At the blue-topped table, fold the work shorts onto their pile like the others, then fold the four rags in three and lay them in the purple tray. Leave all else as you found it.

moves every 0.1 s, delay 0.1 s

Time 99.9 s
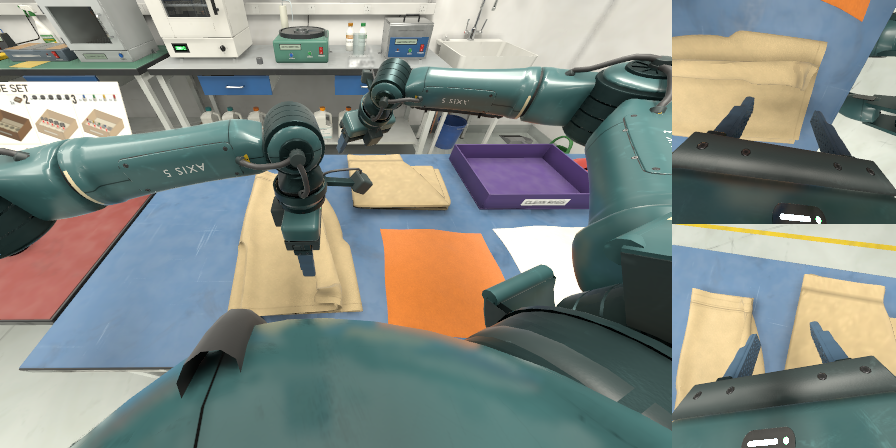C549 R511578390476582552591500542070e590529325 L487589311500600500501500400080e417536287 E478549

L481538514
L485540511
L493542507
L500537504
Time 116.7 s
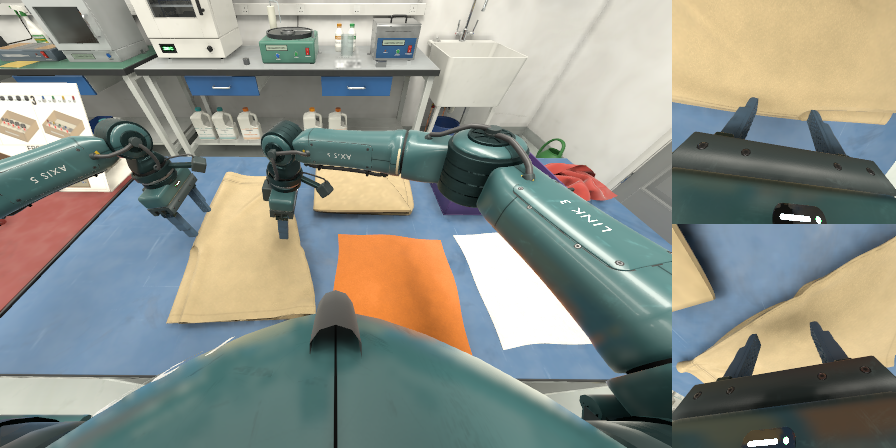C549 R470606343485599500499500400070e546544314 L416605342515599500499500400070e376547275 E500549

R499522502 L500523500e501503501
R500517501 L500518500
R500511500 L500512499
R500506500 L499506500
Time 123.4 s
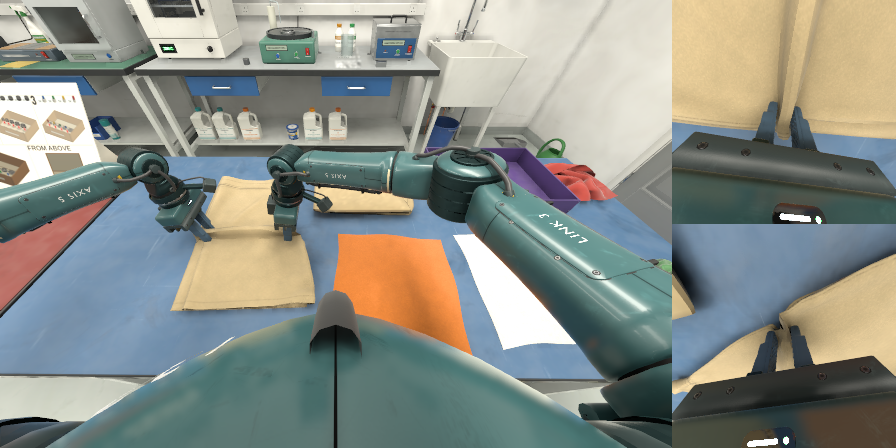C549 R469616344485599500500500400020e544550313 L416617343515599500499500400020e377550276 E500549

hold
hold
hold
R500504501500500499492 L499503499499500501492
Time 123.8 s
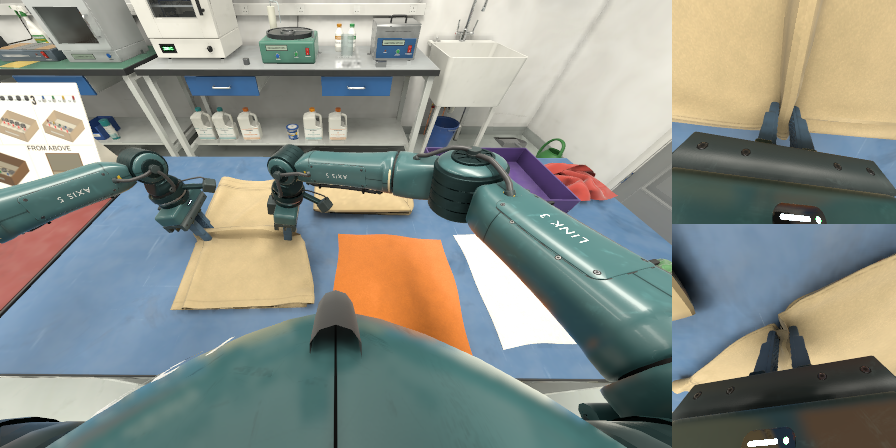C549 R469616344484599500499500400016e545550313 L416617343515599501499501400015e377550276 E500549

R500503501500500499492 L499503499499500501492
R501503500500500500495 L500503500500500500494
R501503500500500500495 L500503500500499500494
L499503500499499500494
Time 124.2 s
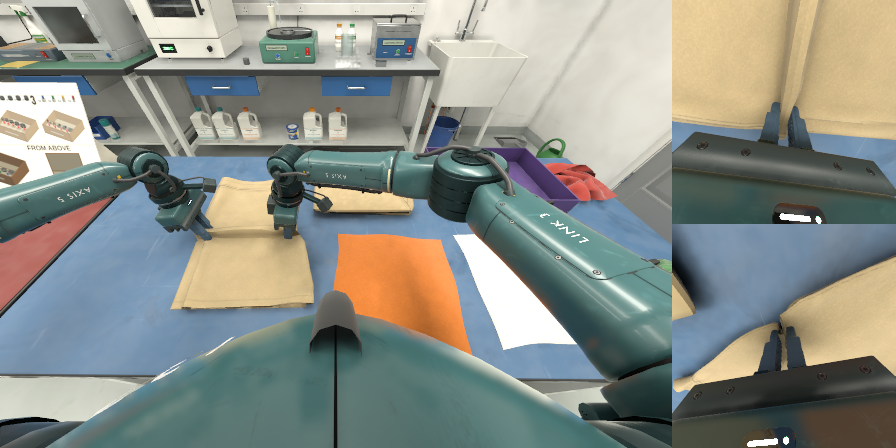C549 R469616344485599501499500400008e544550313 L416617343515599501499501400011e377550276 E500549

L499503500499500500500
hold
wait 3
R500497500 L499496499
R500490500 L499489499
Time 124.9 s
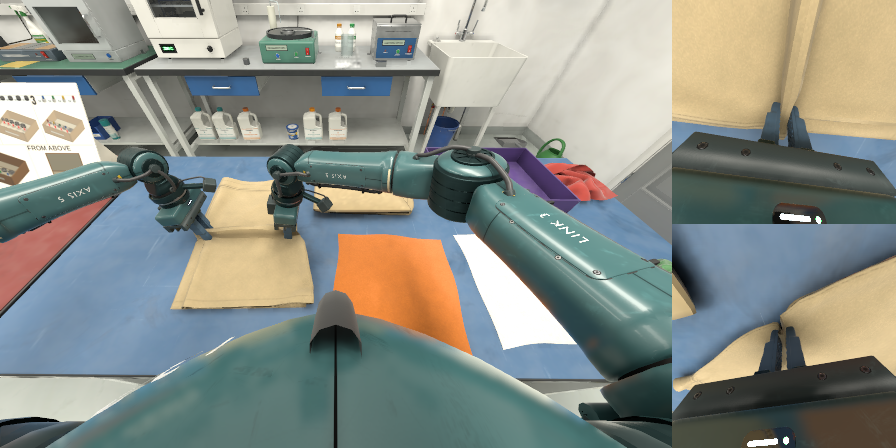C549 R469616344485599501499501400008e544550313 L416617343515599500499500400011e377550276 E500549

R500485500 L499484500
R500482500 L500482500
R500480500 L500479501
R500477501 L500476501
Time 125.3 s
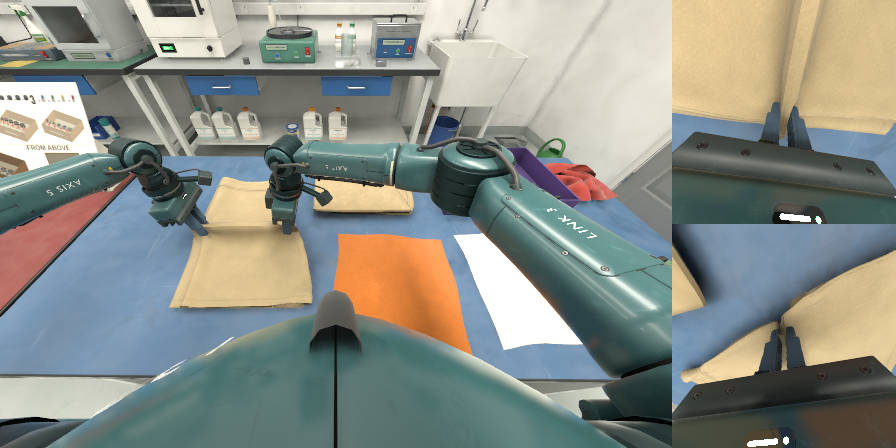C549 R469610344485599500499500400008e545547313 L416611342515599500500500400011e376548275 E500549

R501475501 L500474501
R500474501 L500475501
R500475501 L500475501
R500475501 L500475501
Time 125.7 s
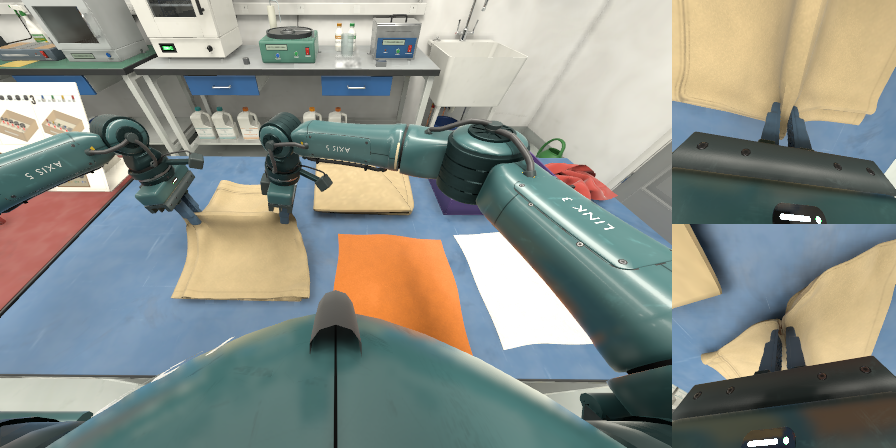C549 R469600344485599500499500400008e546541314 L416601343515599500500500400011e376545275 E500549

R500475500 L500475501
R500475501 L501475501
R500475501 L500475501
R500475501 L500475501
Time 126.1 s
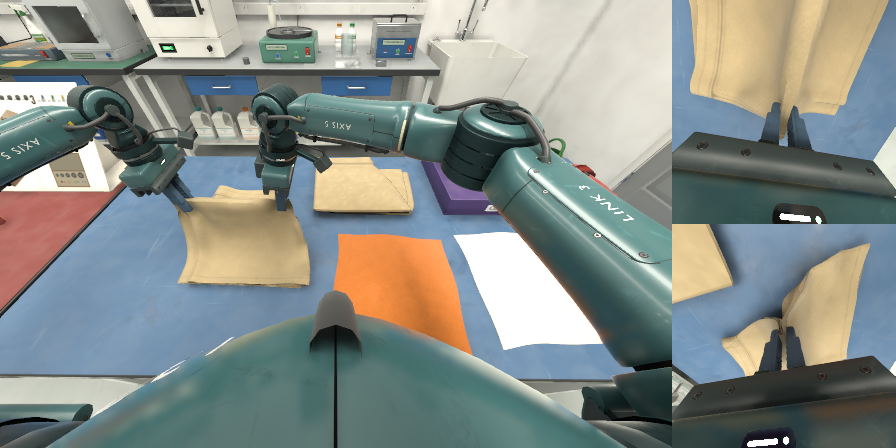C549 R469589344485599500499500400008e546536314 L416590343515599500500500400011e376542276 E500549

R500475501 L500475501
R500475501 L500475501
R500475501 L500475501
R500477501 L500476501
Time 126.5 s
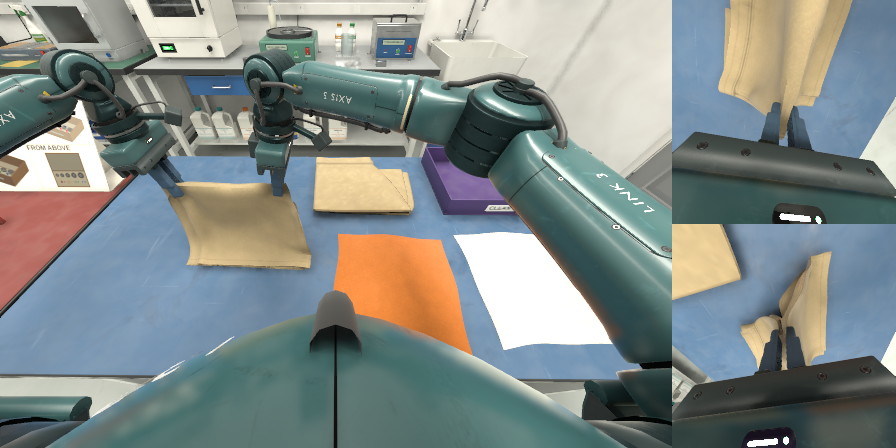C549 R469578344485599500500500400008e545531313 L416580344515599500500500400011e377539277 E500549

R500485500 L500485501
hold
hold
hold
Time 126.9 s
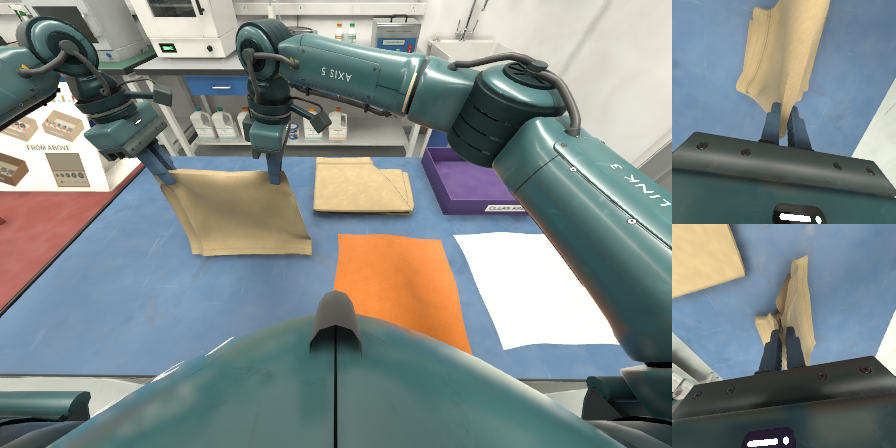C549 R469572345485599500500500400008e545527313 L416573344515599500500500400011e377538278 E500549

hold
hold
hold
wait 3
R502487502 L502487502e503491503
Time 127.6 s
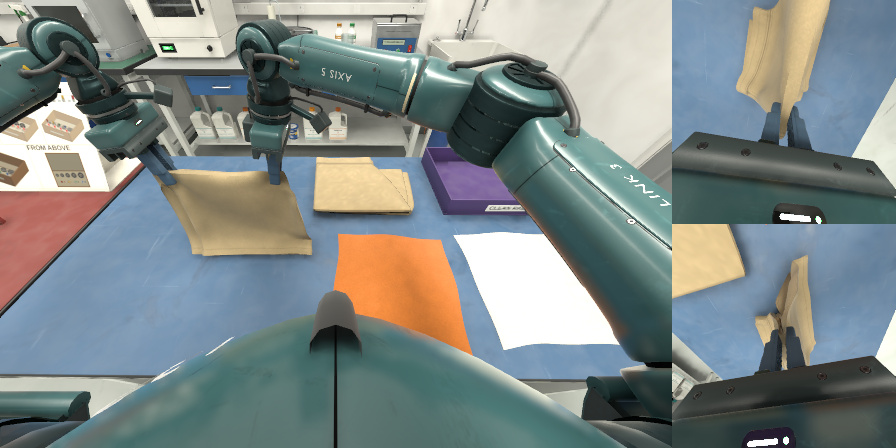C549 R469572345485599500500500400008e545527313 L416573344515599500500500400011e377538278 E500549

R505474504 L505474504
R506467505 L506467504
R506468504 L506468504
R505468505 L506468505
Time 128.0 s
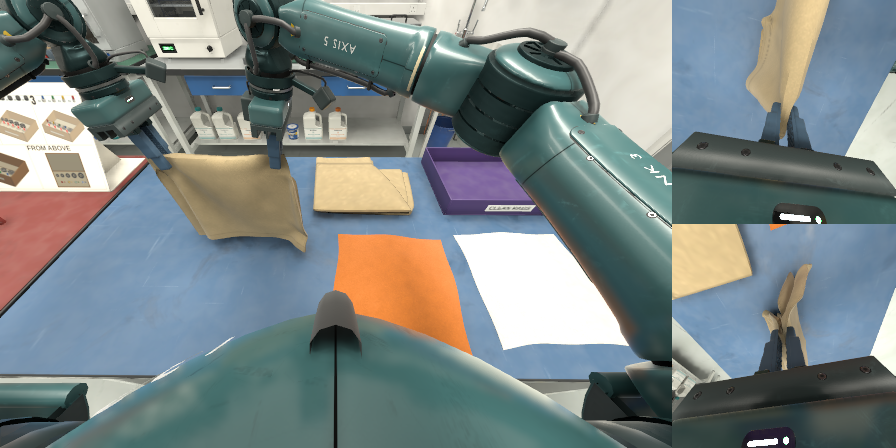C549 R471562346485599500500500400008e545523312 L418563346515599500500500400011e379534281 E500549

R507470506 L508470506501501500500e510484511
R514477509503501500500 L514477509504500501500e508483507
R522484513507501500500 L521484513507500501500e509486508
R526488516508500500500 L525487516508500500500
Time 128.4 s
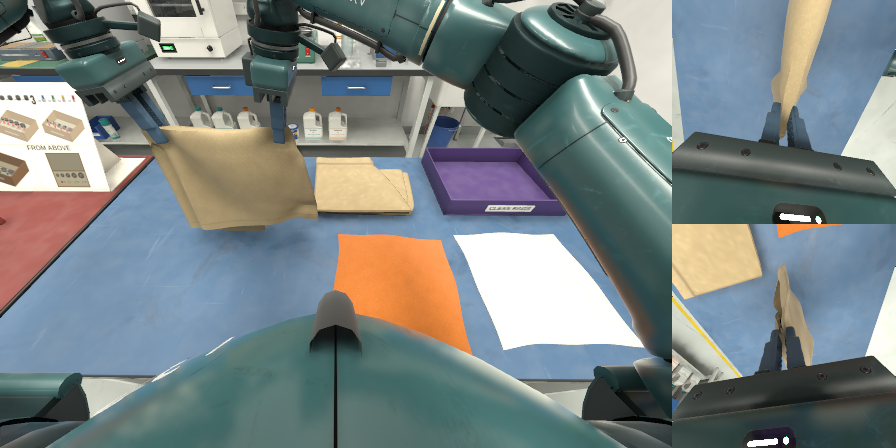C549 R476551349485599503499503400008e545517311 L423552349515599503500503400011e383528285 E500549

R526488517508500500500 L525488516508500499500
R525488516508500500500 L525488516509500499500
R525488515509500499500 L526488515509500500500
R525488516509500499500 L526487515509500500500
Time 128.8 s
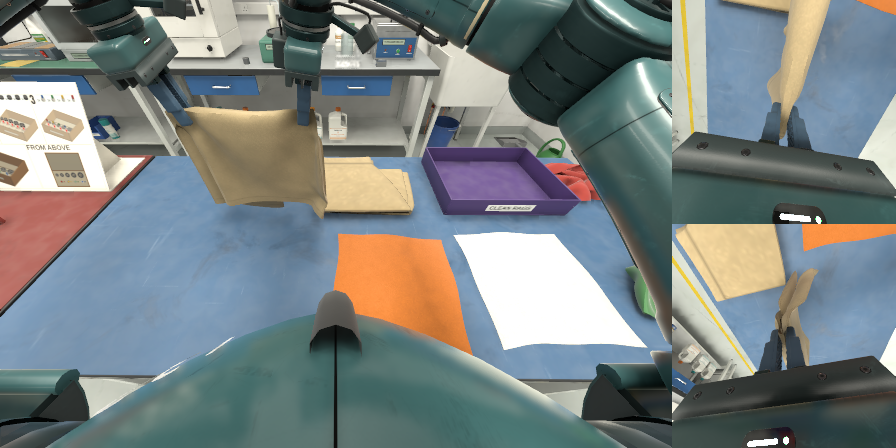C549 R486546356485598515499515401008e555514311 L433547356515598515500516401011e388524289 E500549

R525488516508500500500 L525488516509500500500
R525492518508500500500 L525492518509500499500
R525496519509500500500 L525497519509500499500
R526499520509500500500 L525499519509500500500
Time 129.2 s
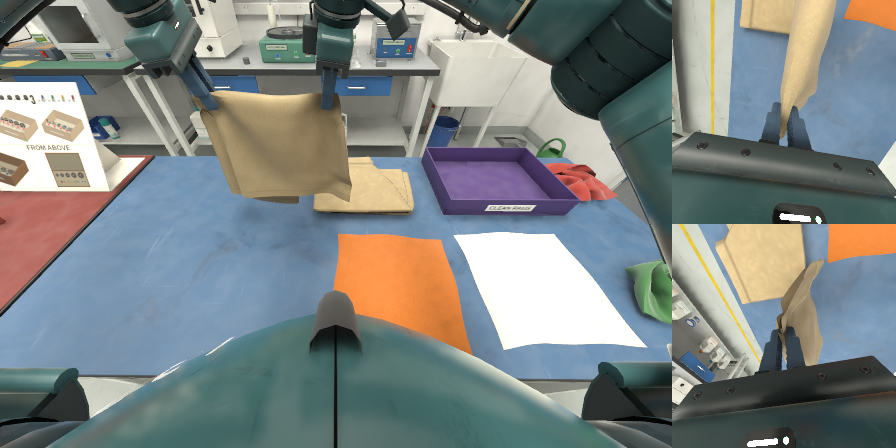C549 R496542363485595526499526403008e564512310 L443543362515595526499526404011e393522294 E500549

R526500520509500500500 L525499519509500500500
R525499520509500500500 L526498519509500500500
R525499519509500500500 L525499520509500500500
R525499519509500500500 L525499520509500499500
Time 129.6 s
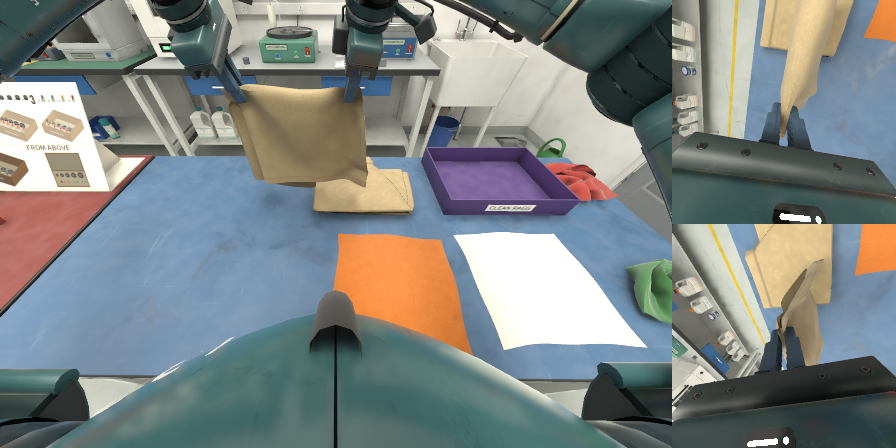C549 R508541372485590540499540408008e573514309 L455543372515591539499540408010e399522299 E500549

R525499520509500500500 L525499519509500499500
R525499520509500500500 L525498519509500500500
R525499519509500499500 L525498520509500500500
R526499519509500499500 L526499520509500500500
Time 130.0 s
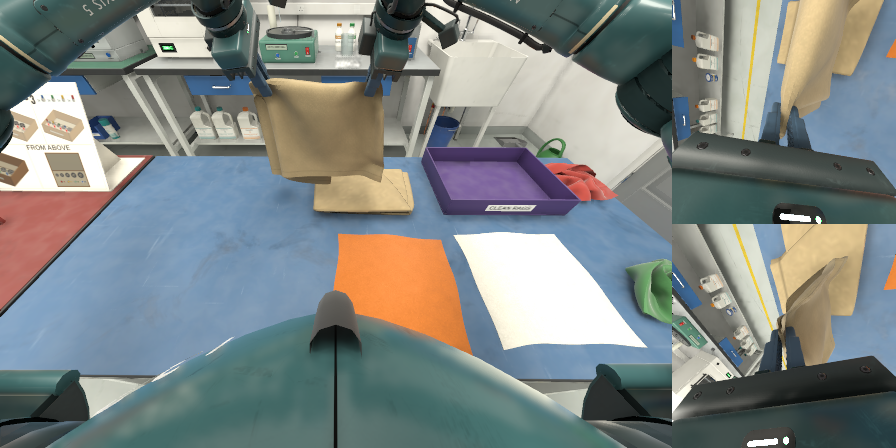C549 R519541381485585551499552414008e582516308 L466542380515585551500551414010e406522303 E500549

R526498520509500500500 L525499519509500500500
R525499520508499500500 L525498519510500499500
R524499520508500500500 L524499520510500499500
R521500521509500500500 L520501521509500500500
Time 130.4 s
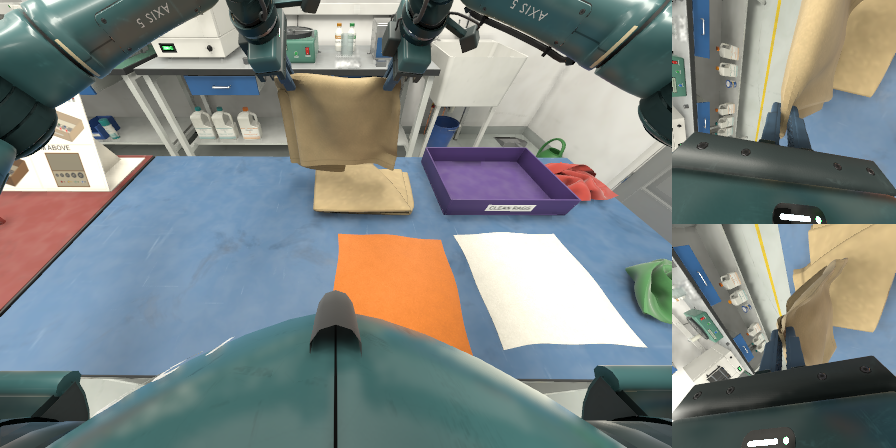C549 R529541389485578561500562421007e588518306 L476542389515577561500562422010e414522307 E500549

R517501522508500500500 L517501522508500500500
R514503522508500500500 L515502522508500500500
R514502523508500500500 L514503523508500500500
R515502523508500500500 L514502523508500500500
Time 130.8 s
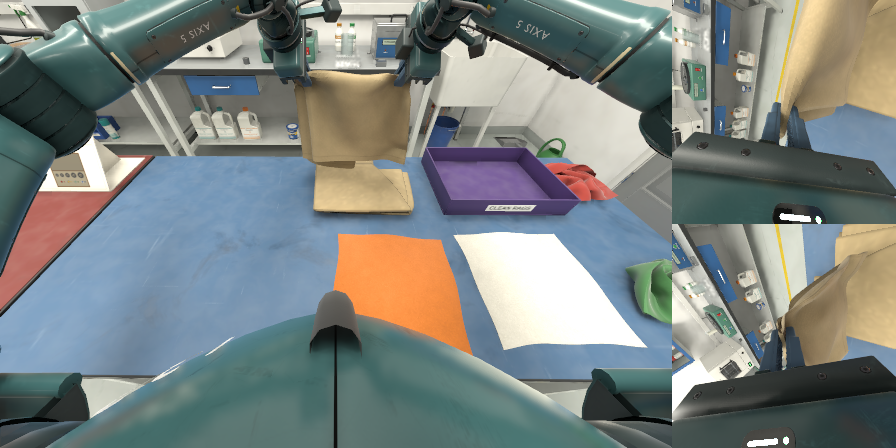C549 R536542399485570570500571429007e591521305 L484543398515570570500571429010e422523310 E500549

R515503523508500500500 L514501523508500500500
R514503523508500500500 L514502523508500499500
R513503522507500500500 L513503522507500499500
R509503519506500500500 L509504519506500500500
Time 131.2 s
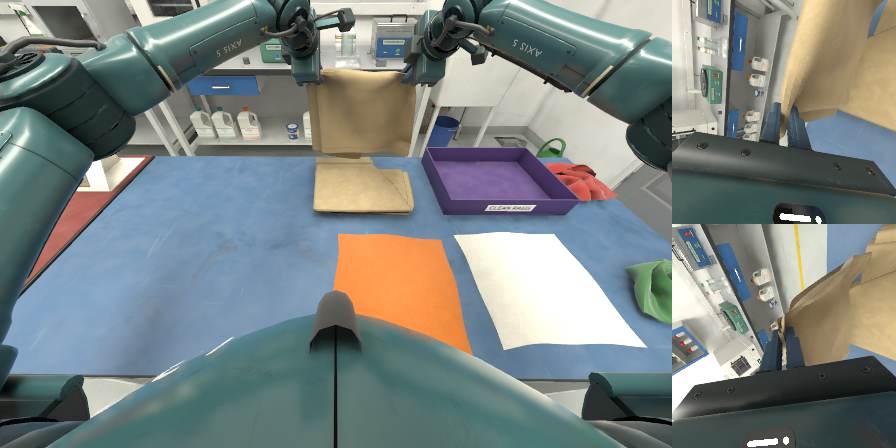C549 R543543409485562577499578437007e592525306 L489544408515562577500578437010e430525312 E500549

R505504516505500500500 L505504517505500500500
R502505515505500500500 L503505515505500500500
R502505515504500499500 L502506515504500500500
R502505515504500499500 L502505515504500500500
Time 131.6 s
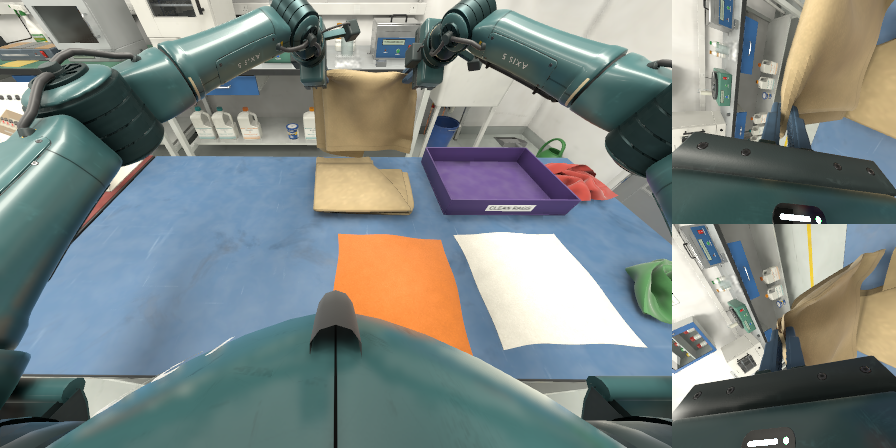C549 R545545416485557581499582443007e590528307 L492547416515557581499582443010e436527313 E500549

R502505514504500500500 L502504514504500500500
R501503509 L502503509
R501500503
hold
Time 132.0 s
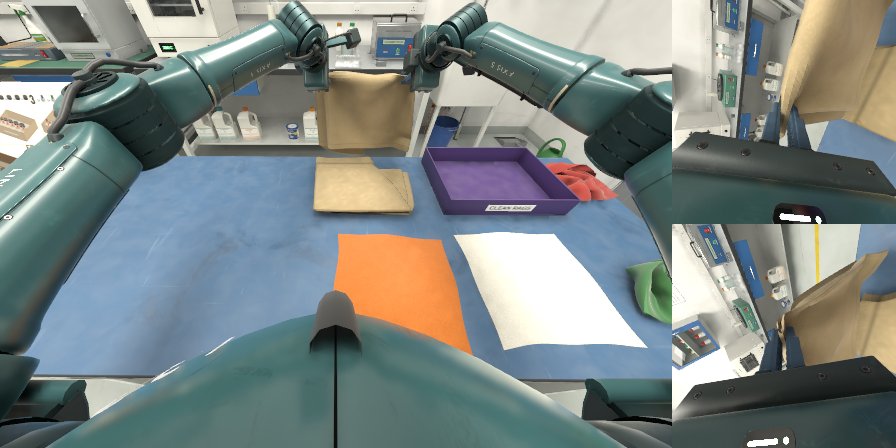C549 R545547421485554583500584446007e586530309 L493548421515554583499584446010e441529314 E500549

hold
hold
hold
L499499500
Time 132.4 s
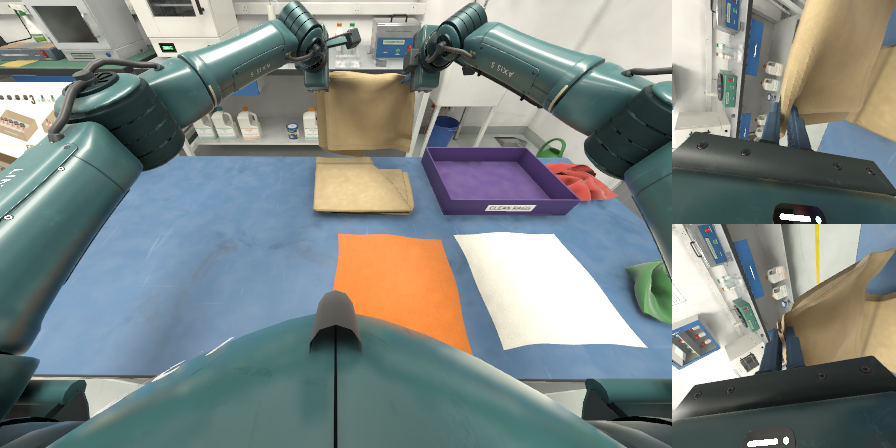C549 R545547421485554583500584446007e586530309 L493548420515554583499584446010e442529314 E500549

hold
hold
hold
hold
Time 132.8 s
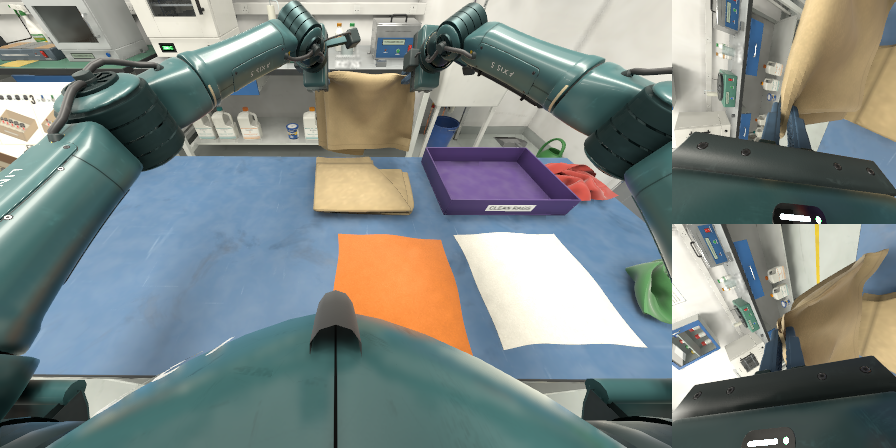C549 R545547421485554583500584446007e586530309 L492548421515554583499584446010e442529314 E500549

L500499499
hold
hold
hold
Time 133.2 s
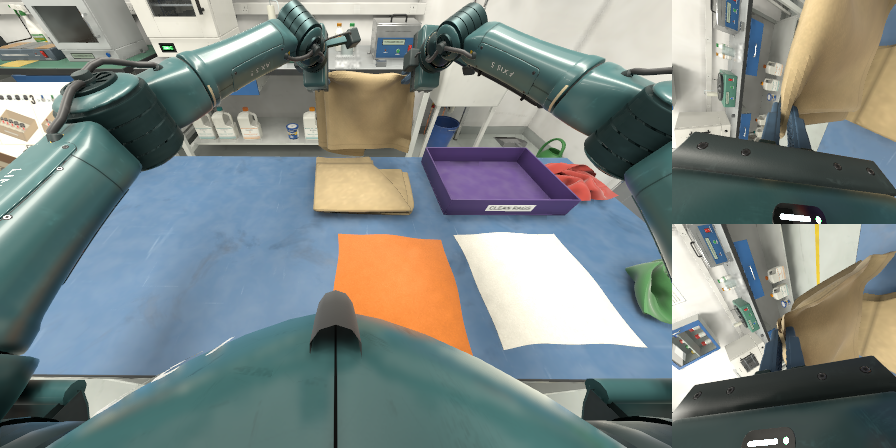C549 R545547421485554583500584446007e586530309 L492548420515554583499584446010e441529314 E500549

hold
hold
hold
hold
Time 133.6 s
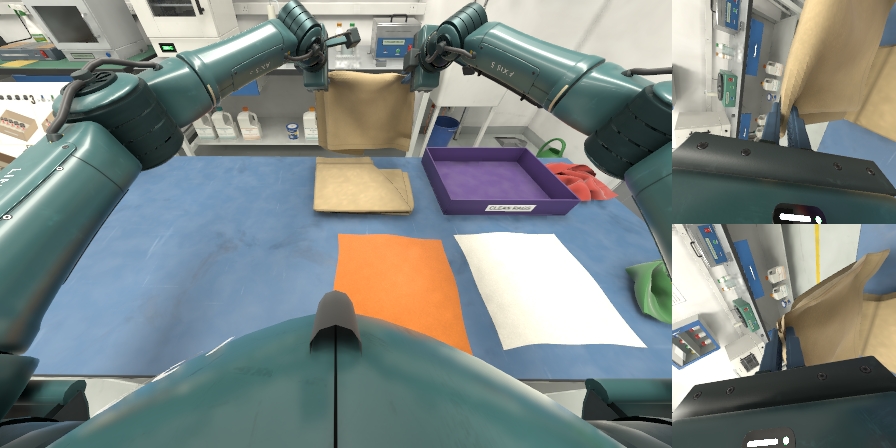C549 R545547421485554583500584446007e586530309 L492548420515554583499584446010e441529314 E500549

hold
hold
hold
hold
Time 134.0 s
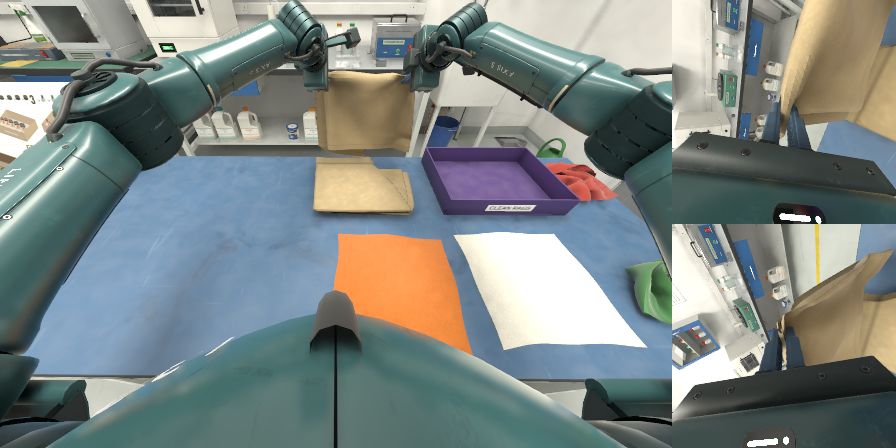C549 R545547421485554583500584446007e586530309 L492548420515554583499584446010e441529314 E500549

hold
hold
hold
hold
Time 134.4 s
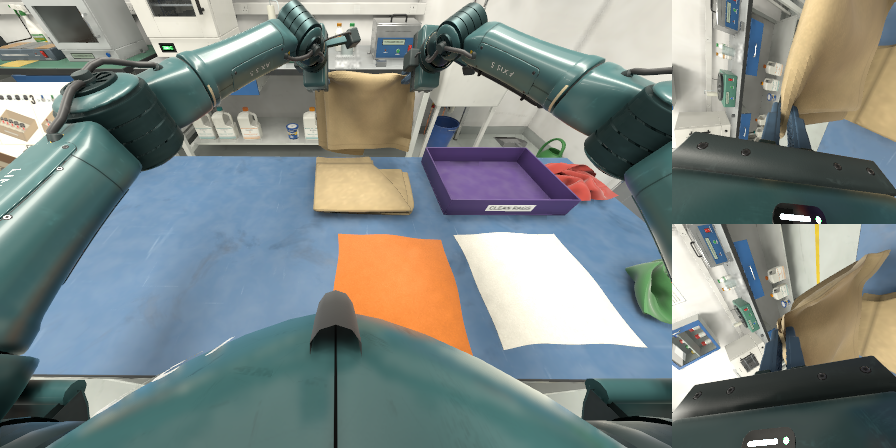C549 R545547421485554583500584446007e586530309 L492548420515554583499584446010e441529314 E500549

hold
R500507500 L500506500
R500514500 L500514500
R500518500 L499518500
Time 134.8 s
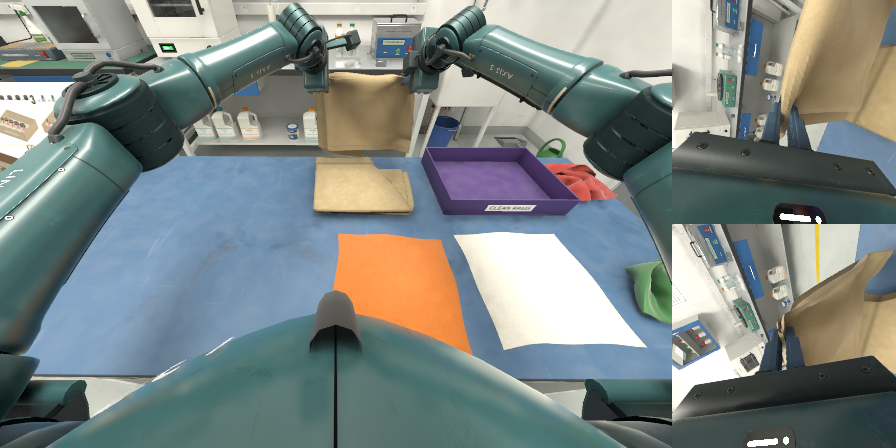C549 R545549421485554583500584446007e586530309 L492550420515554583499584446010e441530314 E500549

R500517499 L499517500
R500517496 L500517496
R501519493499500500500 L501518493499500500500
R500519492 L500518492
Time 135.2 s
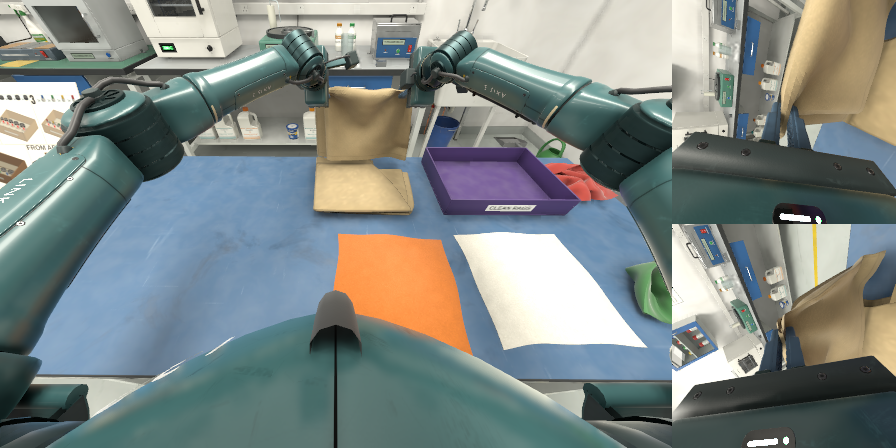C549 R546557420486554583500584446007e588534308 L492558419515554583499584446010e439534314 E500549

R500518491499500500500 L500518491499500500500
R500517489498500500500 L500517489499500500500
R500516487e510503496 L499515488499500500500
R500515486499500500500e511503495 L500515487498500500500
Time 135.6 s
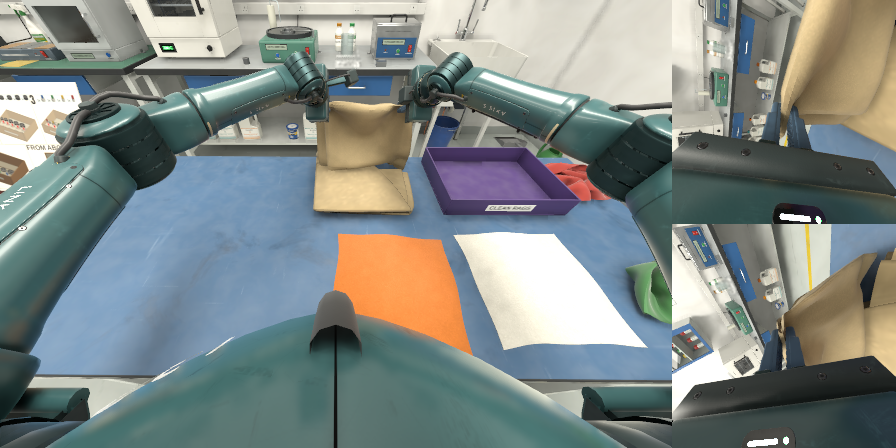C549 R545564416486556582500583444007e591537307 L492565415515555582499583444010e435537314 E500549

R500516486499500500500e511503495 L500516486
R500516487498500500500 L501516486499500500500
R500515487 L500515487499500500500
R500515486499500500500 L500515487498500500500
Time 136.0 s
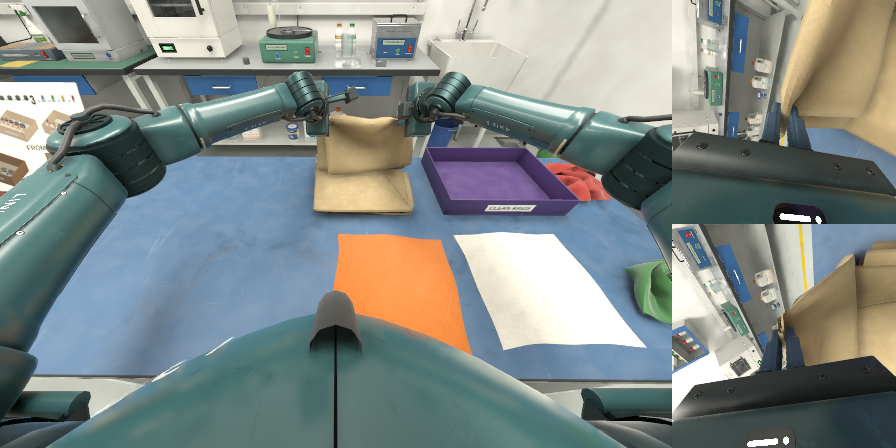C549 R545571410486557581500582442007e596538305 L492572410515557581500582443010e430540313 E500549

R500516486499500500500 L500515487
R500516485498500500500 L500516485499500500500
R500517483 L500517483498500500500
R500517482498499501500 L499517483
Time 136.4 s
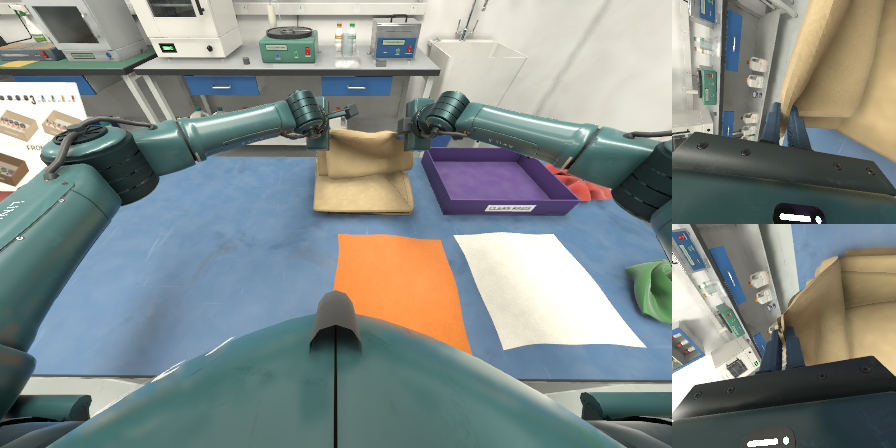C549 R546578404486559580500580441007e600541302 L493579403515558580500581441010e427543312 E500549

R500518482 L500517483499500500500
R500518483499500500500 L500518482499500500500
R500518482499500500500 L500518482498500500500
R501518482498500500500 L500517483
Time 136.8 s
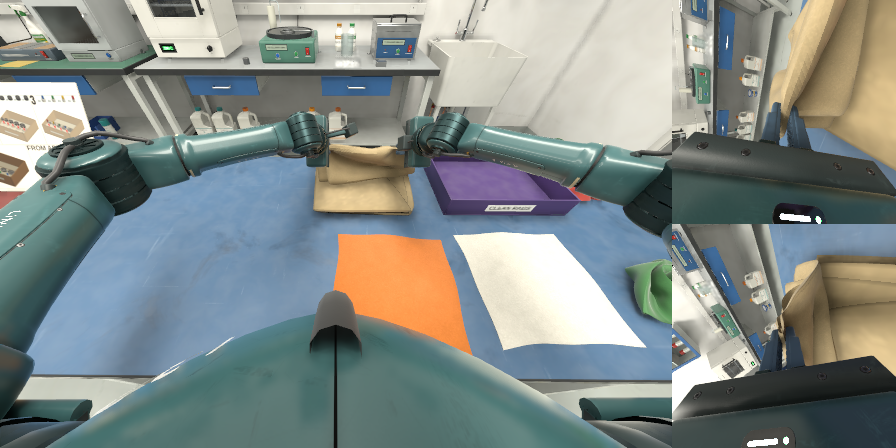C549 R546585396485560579500579439007e604544299 L493587396515560579500580439010e423546311 E500549

R500516484 L500516484499500500500
R500510490 L500510490499500500500
L500504496
hold
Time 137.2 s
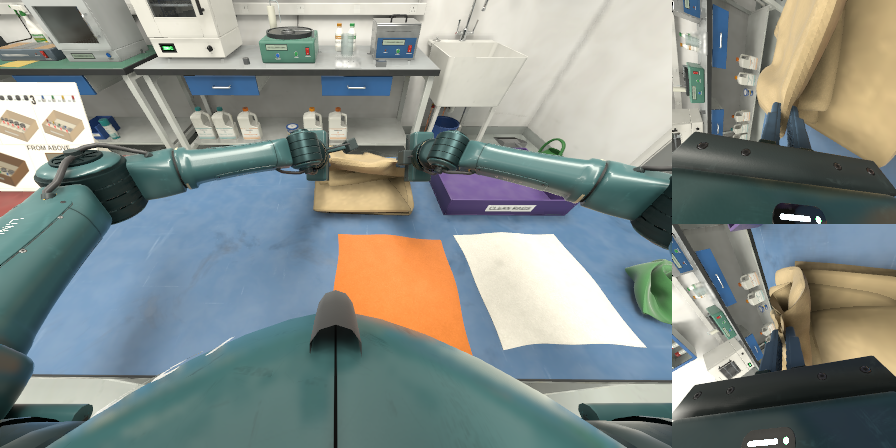C549 R546591391485561578500579438007e607547296 L492592391515561578500579438010e420549310 E500549

R500500500499500500500
hold
hold
R500505492 L500504493
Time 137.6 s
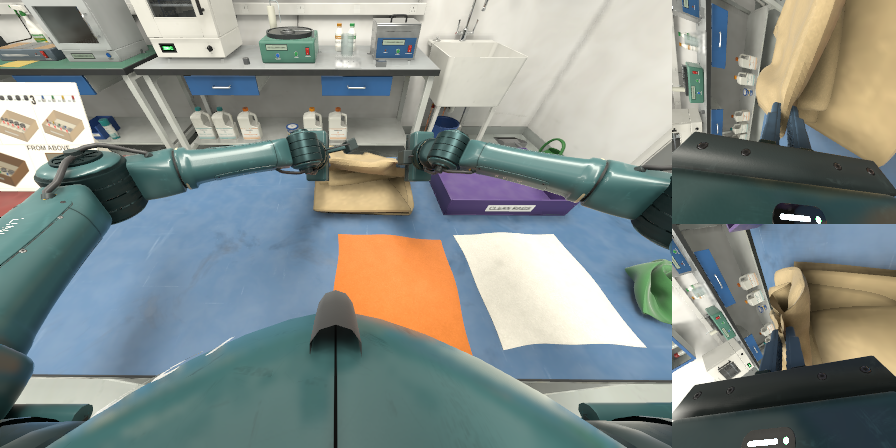C549 R546591391485562577499578438007e607547296 L492592390515561577500578438010e420549310 E500549

R500509485 L500509486499500500500
R500511482499500500500 L500511482
R500510482 L501510482
R500511482499500500500 L501511482499500500500
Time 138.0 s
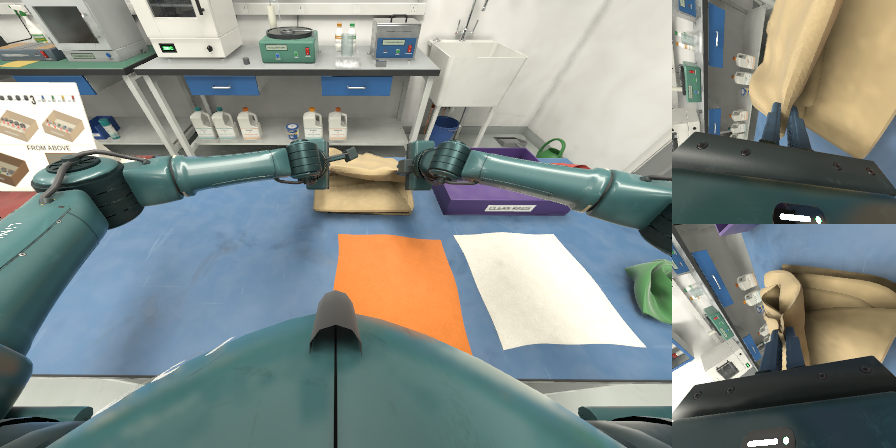C549 R546594386485562577500578437007e609549294 L492595386515562577500578437010e418551309 E500549

R501510482499500500500 L500510483
R500509484499500500500e506500494 L500509485499500500500
R500510485498500500500 L500509486498500500500
R500509486 L500509486
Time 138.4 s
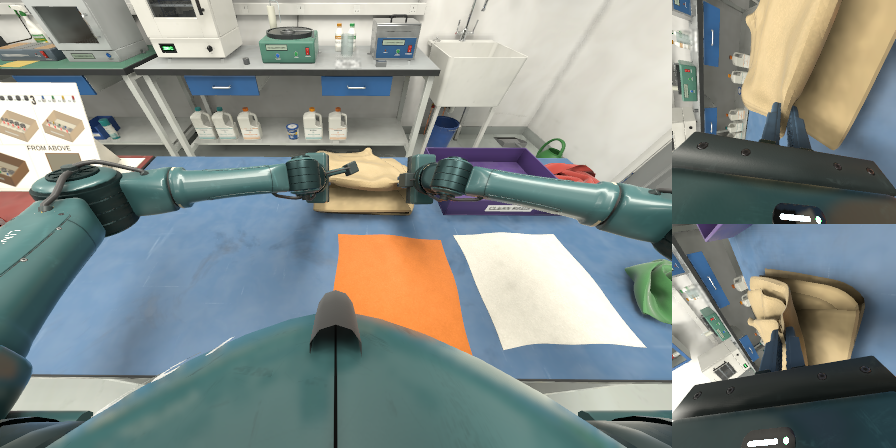C549 R546599378486563576500577436007e612550291 L493600378515563576500577436010e416554308 E500549

R500510486498500500500 L500509486499500500500
R500508486 L500509486499500500500
R501509486499500500500 L500510487498500500500
R500512487499500500500 L500512488
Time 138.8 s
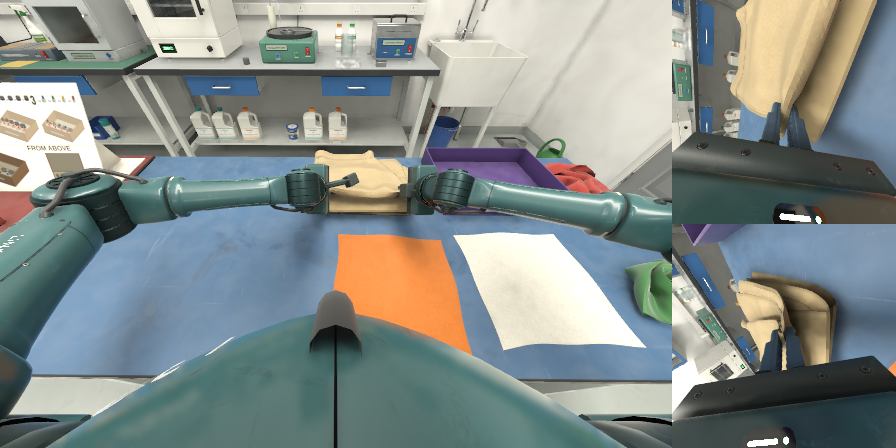C549 R546603372486565575500576435007e614551289 L493604372515565575500576435010e415556307 E500549

R500512490 L500512490
R500508494 L500508494
R500503498
hold
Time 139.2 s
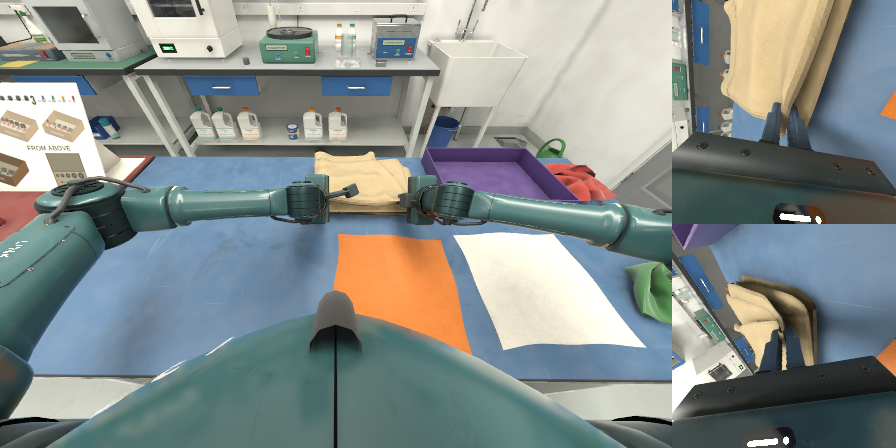C549 R546606369486565575500576434007e615554287 L493608368515565574500575434010e414559306 E500549

hold
R500501499
R500500499499500500505 L500499500500500500508
R500499500 L500498500
R500497502500500500505 L500498501500500500510
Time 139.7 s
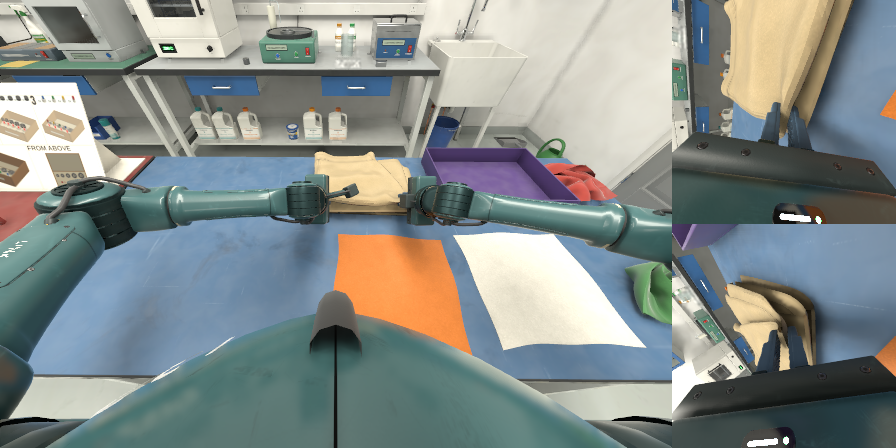C549 R546606368486565574500575434013e615554287 L493607368515565574500575434011e414558306 E500549

R500496502 L500497501500500500506
R500497501500500500508 L500497501500500500505
R500496501 L500497501
R500497498 L500498497500500500504
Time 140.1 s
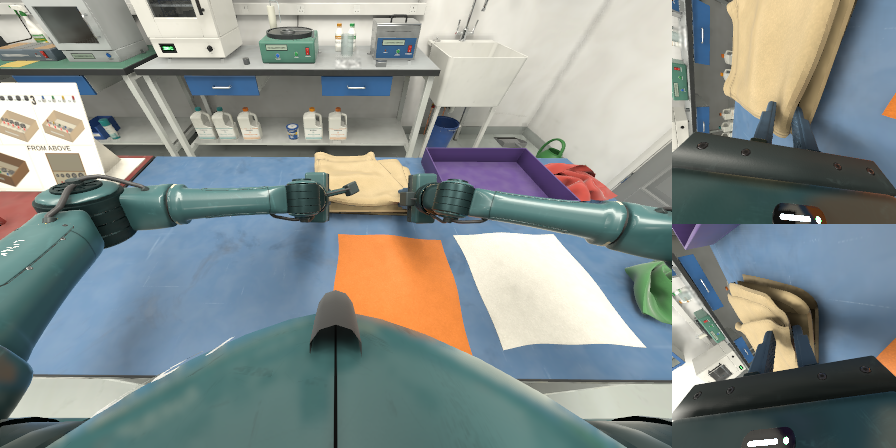C549 R546605369486565574499575434026e615553287 L493606369515565574500575434025e414558306 E500549

R500498491 L500498490
R500499484 L500499485
R500499482 L500499483
R500498483499500500503 L499498483499500500500
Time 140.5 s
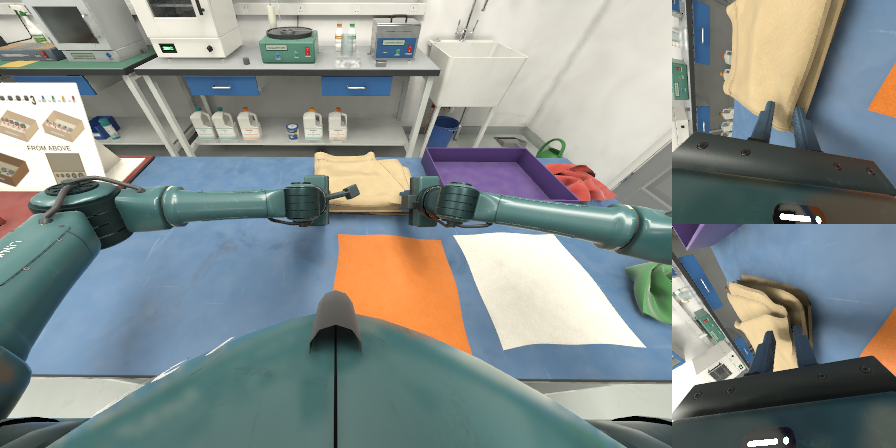C549 R546604364486565574500575434026e616553286 L493606364515565574500575434026e413558306 E500549

R501496483498500500500 L498497483498500500500
R501495483497500500500 L498496483497500500503
R502495483496500500500 L499495482497500500500
R504494483494500500500e507489494 L496494482494500500500
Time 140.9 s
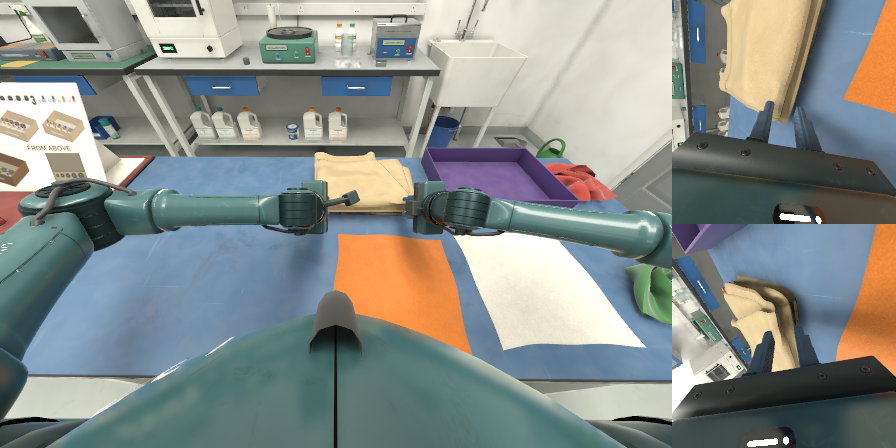C549 R547603357486568572500573432029e619552283 L492604357515567572500573432029e411558305 E500549

R509491482490500500500 L491492482489500500500
R512489482486500500503 L487489482486500501500
R513488482484500500500 L486488482485500501500
R513488481484500500504 L487489481484500500503
